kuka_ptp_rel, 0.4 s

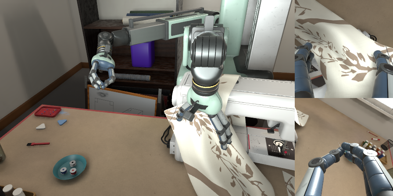R joints -45 89 167 64 -63 -13, 398 464 235, -26 88 -40, 82 42 39, 0, tips 0 -6 145, 12 3 146, -12 8 147. L joints 90 101 71 -1 -114 60, 42 600 193, -2 -22 -97, 87 -48 9, 126, tips 0 74 146, 12 -74 147, -12 -74 147. Torso joints 589. Camera 60 1096 573, 23 -84 -50, -97 -24 -4

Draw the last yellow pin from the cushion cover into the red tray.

R: PTP_REL {A1 3.98, A2 -1.41, A3 -3.7, A4 -4.78, A5 9.02, A6 7.82}
R: GRIP(0.2)
